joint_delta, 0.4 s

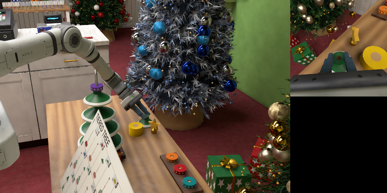R joints -25 81 59 -65 57 -50, 756 134 767, 39 -66 -64, -86 -51 0, 29. Torso joints 572. Camera 83 -911 1429, 49 77 -41, 84 -54 0

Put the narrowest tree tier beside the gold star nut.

R500500500501500499535
